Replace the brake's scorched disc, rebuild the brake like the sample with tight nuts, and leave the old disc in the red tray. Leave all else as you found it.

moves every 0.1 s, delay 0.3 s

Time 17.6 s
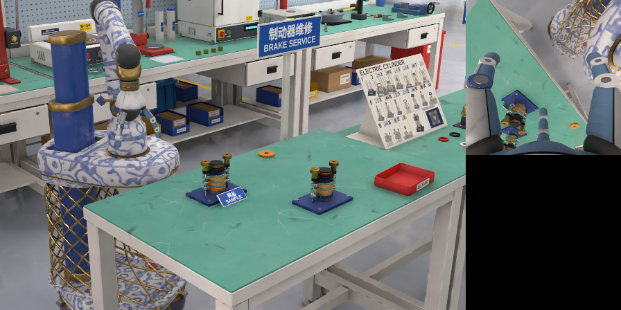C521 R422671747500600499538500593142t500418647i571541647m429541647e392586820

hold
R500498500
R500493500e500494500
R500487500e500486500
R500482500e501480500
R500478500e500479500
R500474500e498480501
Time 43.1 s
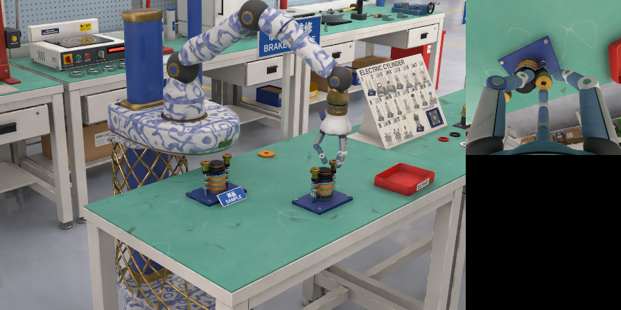C521 R578682722500600500591500459036t500474647i523513647m478513647e518580762

R500500501500558500500
R500500501500557500500
R500500500500556501500
R500500500499557500500
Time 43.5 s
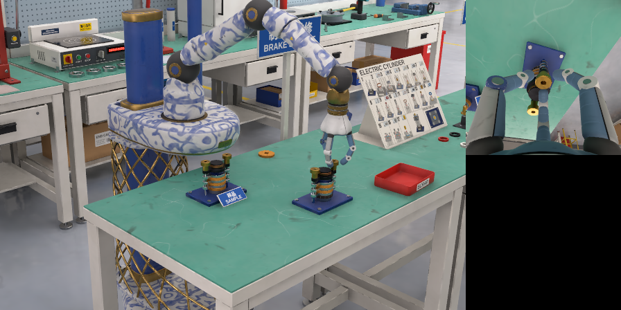C521 R578682723500600500527500404036t500474647i523513647m478513647e521580767

R500500500499557500500
R500500500500557500500
R501500500500557500500
R500500500500556501500t500503500i497498500m504498499
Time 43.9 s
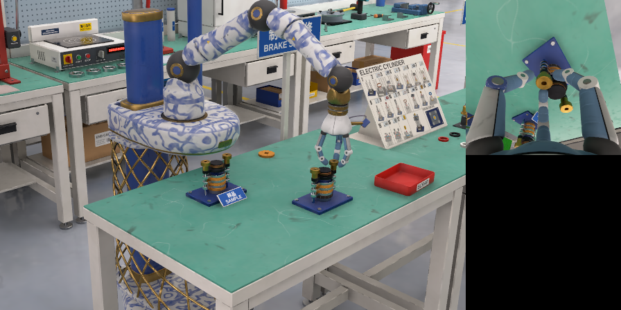C521 R578682723500600500444500417036t500474647i523513647m478513647e525582772

R500500500499557501500t500505500i495497500m505497499
R500500499499558500500t500505500m505497500
R500500500500556500500t500505500i495497500m504497500e509509513
R500499500500553500500t500505500i495497500m499500500
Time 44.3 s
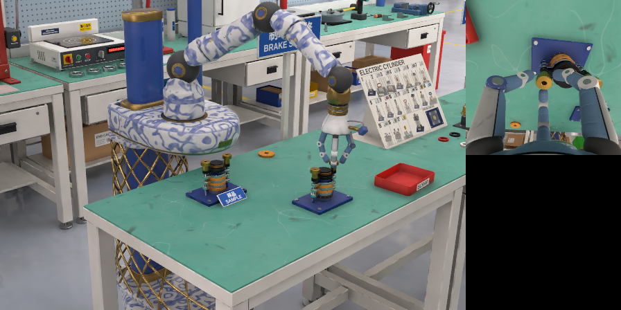C521 R578682723500600500400500490033t500476647i522512647m480512647e529585777

R500500500500532500500t500501500i498499499m501499499
R500500500500511500500t500505498i491496496m509495496
Rt500510495i484493491m516491492
hold
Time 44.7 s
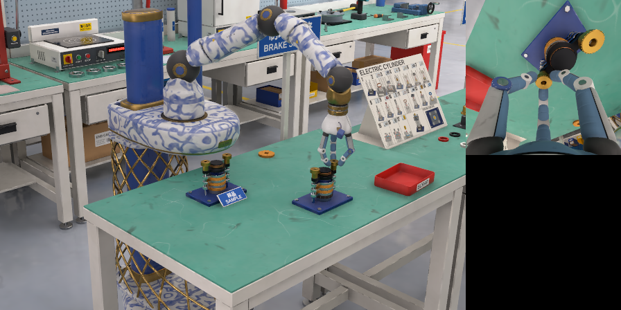C521 R578682722500600500424500565025t500481647i519510648m482511647e532588781

R500500500500495500500m514492493
R500499500500475500500i485494493
R500499500500454500500
R500499500500445500500t500510495i485492492
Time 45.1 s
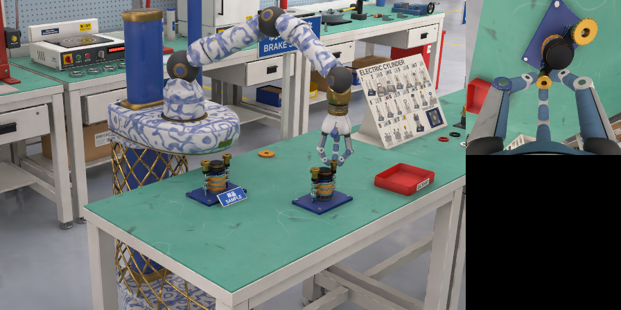C521 R578682722500600500426500567022t500482646i518509646m484510646e532588781

R500499501500444500500t500511494i483491491m517492491
R500499501500443500500t500512494i482489490m520491490
R499499500501443499500t500513494i481489489m520491489
R499499500501442499500m521491489
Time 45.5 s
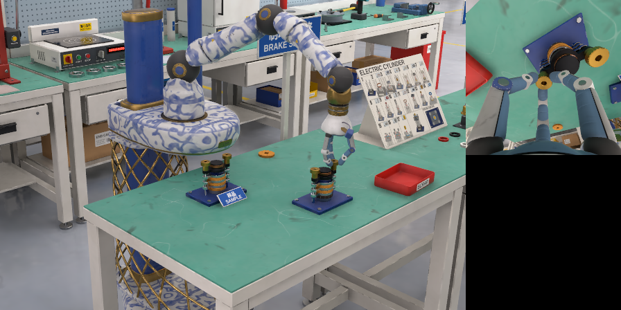C521 R578682722500600500400500505022t500482646i517510646m483509646e529585777

R500499500500442500500
R500499500500444500500
R499499500501443500500
R499499500501442499500
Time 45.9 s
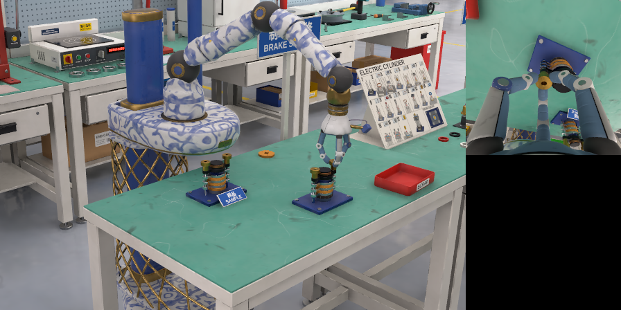C521 R578682723500600500432500426022t500482646i517510646m483509646e525582772

R500499500501444499500
R500499500500443500500
R500499500500443500500
R500499500501442500500i482488489m521492489
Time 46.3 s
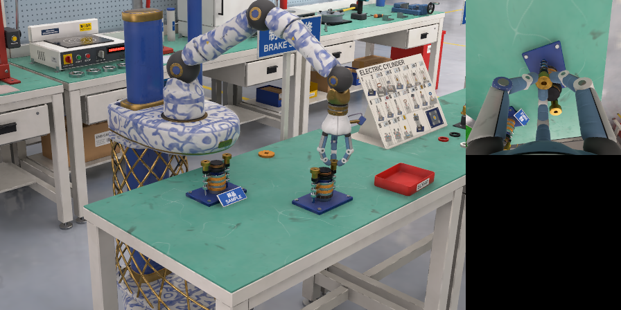C521 R578682723500600500513500401022t500482646i517510646m483509646e521580766

R500499499501444500500
R500499499501443500500
R500499500500443500500
R500499500500443500500
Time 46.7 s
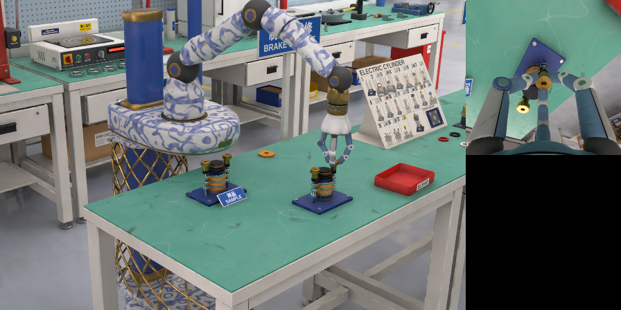C521 R578682722500600500584500446021t500482646i517510646m483509646e517579761

R500499500501443500500
R500499500501444500500
R500499500501443500500
R500499500501443500500
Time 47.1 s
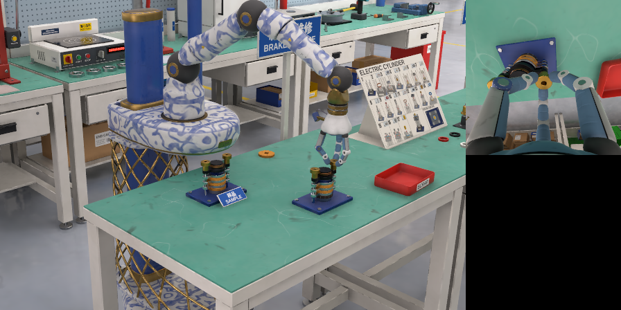C521 R578682722500600500595500530021t500482646i517509646m484509646e514580755

R500499500500443500500
R500499500500443500500
R500499500500444500500i481490489m521492489
R500499500501443500500
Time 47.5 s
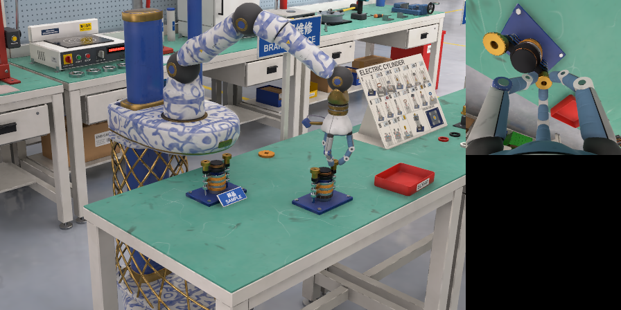C521 R578682722500600500537500593021t500482646i517509646m484509646e510582750

R500499501501443500500t500510495i485492492m516494492
R500499501500444500500t500503499i495497498m506498498
R500499500500452500500t500499500i501500500m499500500
R500499500500492500500t500499500i501500500
